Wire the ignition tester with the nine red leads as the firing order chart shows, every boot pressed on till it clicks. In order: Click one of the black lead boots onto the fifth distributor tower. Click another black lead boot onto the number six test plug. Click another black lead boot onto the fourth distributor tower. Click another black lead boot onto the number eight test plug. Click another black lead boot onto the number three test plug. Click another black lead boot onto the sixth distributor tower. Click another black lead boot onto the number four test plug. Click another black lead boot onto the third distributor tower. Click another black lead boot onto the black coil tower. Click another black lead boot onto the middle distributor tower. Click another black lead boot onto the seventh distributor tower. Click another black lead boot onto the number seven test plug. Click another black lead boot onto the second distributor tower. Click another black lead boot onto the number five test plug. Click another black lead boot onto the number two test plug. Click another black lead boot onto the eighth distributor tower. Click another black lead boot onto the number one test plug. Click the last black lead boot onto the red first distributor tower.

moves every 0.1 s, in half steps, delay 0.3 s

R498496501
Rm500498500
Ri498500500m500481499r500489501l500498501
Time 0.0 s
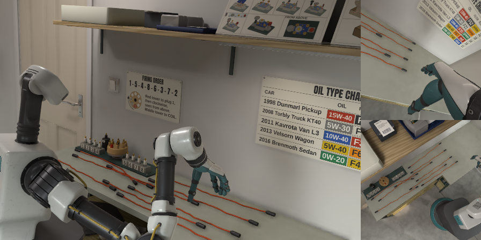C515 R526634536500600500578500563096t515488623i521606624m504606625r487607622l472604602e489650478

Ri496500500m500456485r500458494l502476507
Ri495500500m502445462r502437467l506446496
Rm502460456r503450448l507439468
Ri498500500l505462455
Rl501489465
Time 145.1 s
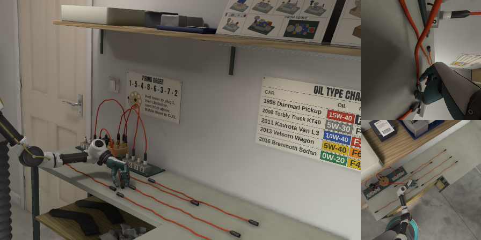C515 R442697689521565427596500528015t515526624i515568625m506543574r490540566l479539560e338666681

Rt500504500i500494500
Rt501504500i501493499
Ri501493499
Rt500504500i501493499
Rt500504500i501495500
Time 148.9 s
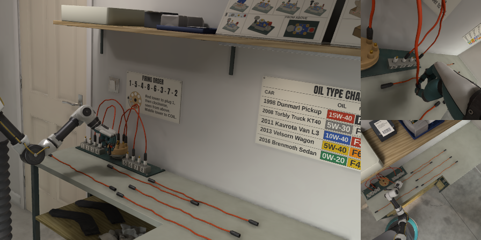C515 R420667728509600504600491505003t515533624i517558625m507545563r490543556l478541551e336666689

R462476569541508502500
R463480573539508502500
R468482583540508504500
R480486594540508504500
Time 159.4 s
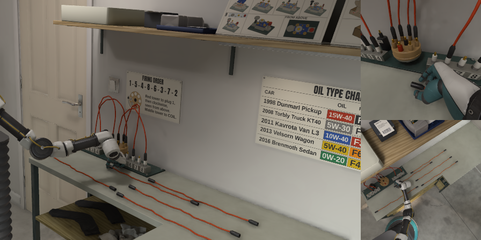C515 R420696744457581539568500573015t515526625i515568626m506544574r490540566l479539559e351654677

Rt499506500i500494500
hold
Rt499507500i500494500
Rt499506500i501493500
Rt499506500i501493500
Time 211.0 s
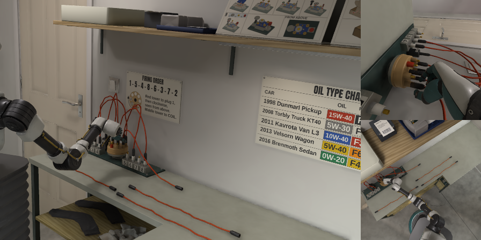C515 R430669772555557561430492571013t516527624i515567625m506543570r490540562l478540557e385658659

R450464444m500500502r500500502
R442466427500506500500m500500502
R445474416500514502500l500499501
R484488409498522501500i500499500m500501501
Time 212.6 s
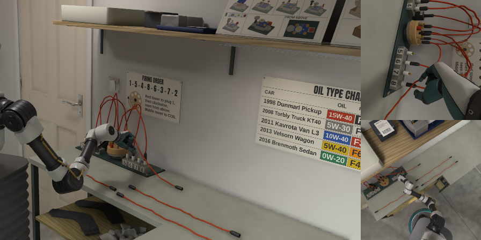C515 R453667725577562516485493599014t515527624i515567625m506544574r490540566l478539560e394670628

R583510451498540501500
R586512448498540501500
R590510447498540501500
R592510445497540503500
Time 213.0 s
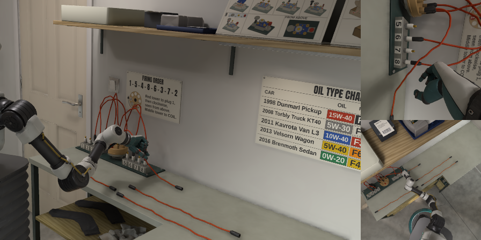C515 R470670715577564493513495599014t515527624i515567625m506544574r490540566l478539560e400666627

R592512445497538503500
R595516444498536501500
R591524445498532501500
R581542450498528501500
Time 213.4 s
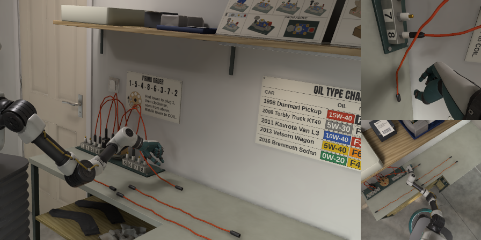C515 R488673704570566472539498592014t515527624i515567625m506544574r490540566l478539560e406661628

R562556460498524501500
R535554478500514500500
R510540492
R496522499500500498500
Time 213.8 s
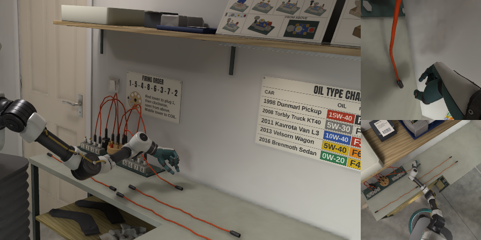C515 R505680693561566456558500581014t515527624i515567625m506544574r490540566l478539560e411655633

hold
hold
hold
R498508500
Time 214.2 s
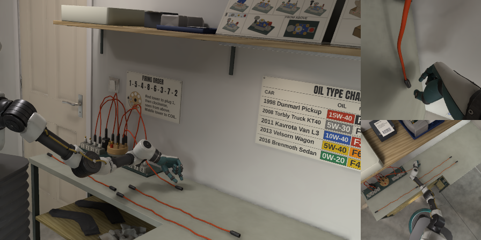C515 R508688691559566453562500578014t515527624i515567625m506544574r490540566l478539560e410654637

R498518500
R498526500
R498526500500500500500
R496524499
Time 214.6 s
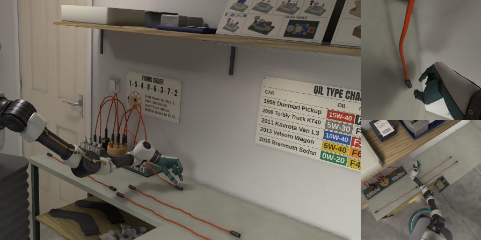C515 R508689691559566453562500579014t515527624i515567625m506544574r490540566l478539560e410654637

R496522499
R496516499
R499510498
R499502498
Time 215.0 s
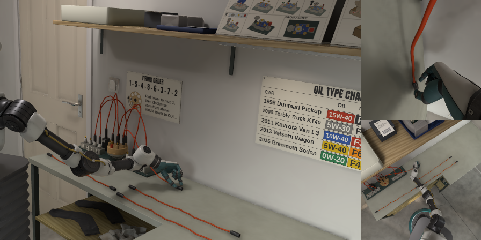C515 R508695691559566453562500578014t515527624i515567625m506544574r490540566l478539560e409654639

hold
hold
Rt500504500i500495500
hold
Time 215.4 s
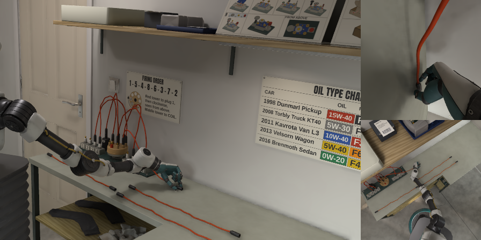C515 R508697692559566453562500579014t515527624i515567625m506544574r490540566l478539560e408654640

Ri500495500
R497498497t501504500i501494500
Ri501494500
Rt500503500i501493499
Rt500504500i501492499
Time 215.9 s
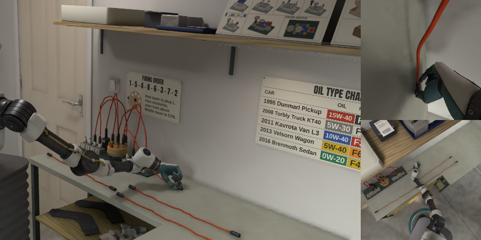C515 R508697692559566453562500579009t515530624i515565626m506544574r490540566l478539560e408654640

Rt500502500
Rt501505498i502491497l501500499
Rt501512496i502486495m500500497r500500497l501500497
R497498497t502517494i503482493
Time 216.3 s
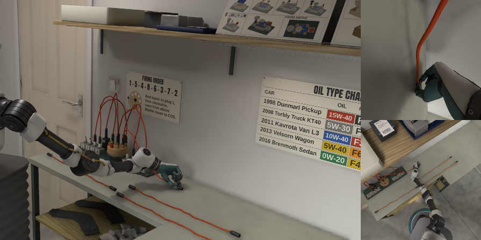C515 R508697692560566453562500579005t515532624i515561626m506544574r490540566l478539560e408654640

R497492497m500500497r500500497l501500497
R497486497i503482493m500500497r500500497l501501497
R497478497t501514496i503485495m500500497
R499476498t501509498i502490497m500500497r500500497l500500498
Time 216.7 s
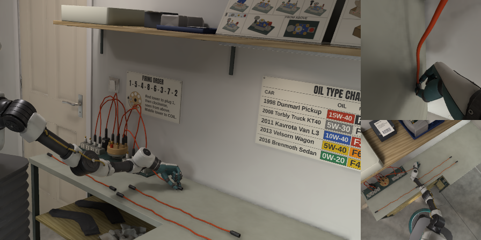C515 R508697692560566453562500579003t515534624i516559626m506544572r490540564l479539557e408654640

R497482497t500507498i501492497m500500497r500501497l500500498
Rm500500497
Rt501508498m500500497r500501498l500501498
Ri501492498m500500497r500501498
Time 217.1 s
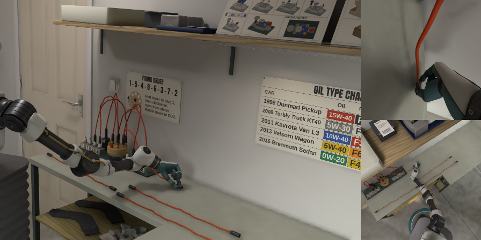C515 R508695692559566453562500579003t515533624i516559626m507544568r490540560l479540554e409654639

hold
hold
hold
R499494498
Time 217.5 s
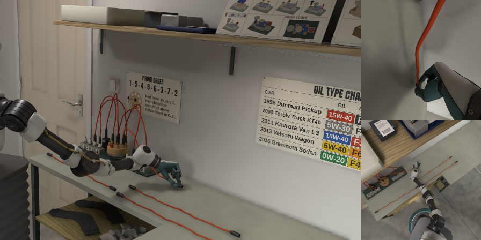C515 R508694691559566453562500579004t515533624i516559626m507544565r490541558l479540552e409654639

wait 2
R497480497502502500500t501513496i502487496r499501500l500501500
R496462499508506500500t502517494i503483493
R491442502516512502500m500501500r500501499
R482432506524518502500t502518494i503483493m500501499r500501499l500501499
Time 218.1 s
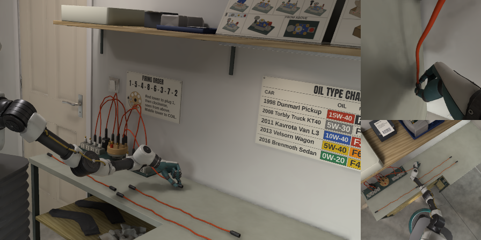C515 R508694691559566453562500578004t515533624i516559626m507544564r490542557l479540552e409654639

R470432511530522504500i503483494
R461442517532524502500
R454458519532524504500
R451468521532524504500
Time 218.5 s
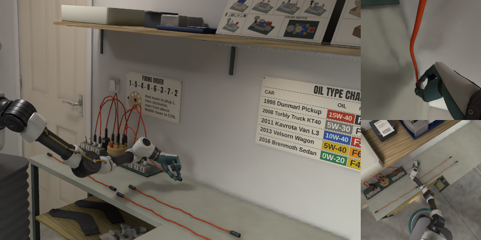C515 R506684692554572457569492572003t515533624i516558626m507545563r490543556l478542551e410654637

R451474521534524503500
R453478521532524502500
R454482519532524504500
R454484519532524504500
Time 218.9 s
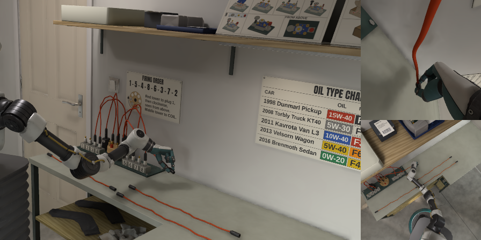C515 R497677697546582466580479556003t515534624i516558626m507545563r490543556l478542551e409655636

R456484518532524502500
R456486518532524502500
R456486518532524504500
R456486518532524504500
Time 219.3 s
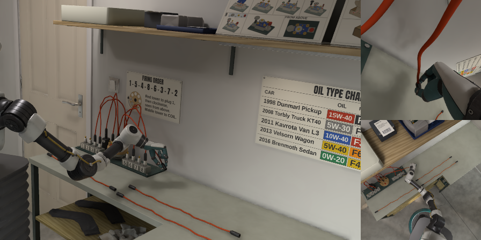C515 R488674702540589479588470537003t515534624i516558626m507545563r490543556l478542551e406658637

R456486518532522504500
R456486518532522502500
R457488516532524502500
R457488516532524504500
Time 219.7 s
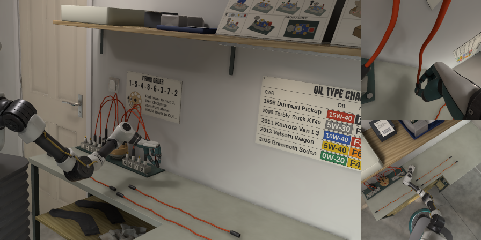C515 R480672706535593493593466514003t515534624i516558626m507545563r490543556l478542551e402660639

R456486518532524504500
R454488517532524504500
R454488517532524502500
R452488519532524502500
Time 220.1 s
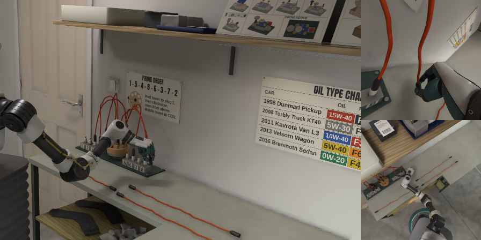C515 R472671710533594509594467492003t515534624i516558626m507545563r490543556l478542551e398663641

R451488521532522502500
R451486521532522504500
R449488522534524505500
R446486525534524505500
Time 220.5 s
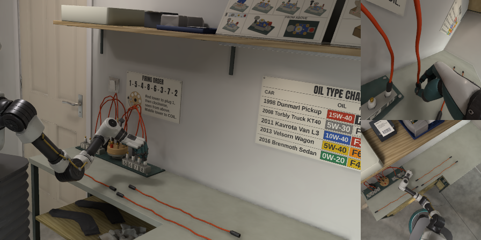C515 R463669715534591524591473470003t515534624i516558626m507545563r490543556l478542551e391665644

R443488531532524502500
R447488536532524502500
R467498549532524502500
R495504561530522504500
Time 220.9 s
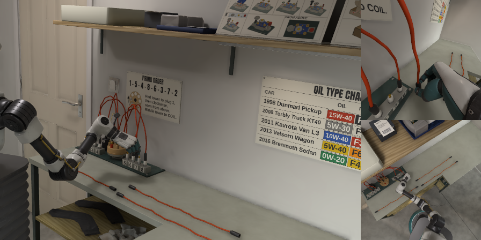C515 R453667720537585538586485451003t515534624i516558626m507545563r490543556l478542551e384666648

R522512566520514503500
R538514559t502519493i503481492
R536514544t503523491i504477490
R524508529t503526489i505474488
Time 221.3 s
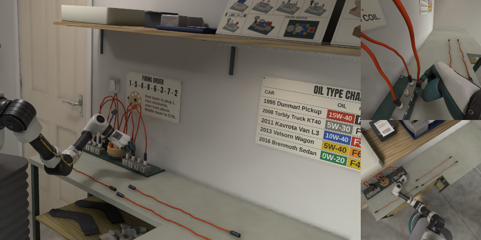C515 R449667731543576549577498436003t515534624i516558626m507545563r490543556l478542551e377664656

R513502516t504530487i506471486
R506498508t503522492i504478491r500500499
R503498503t502517494i503483494
hold
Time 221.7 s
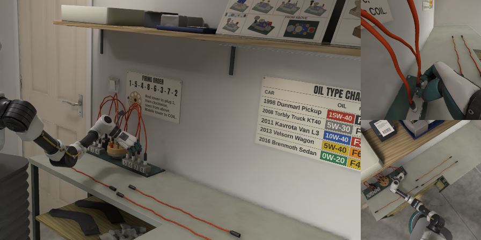C515 R456670740543575550576500435003t516534624i516558626m507545563r490543556l478542551e380657663

hold
Ri503482493
hold
R496498499499500498500
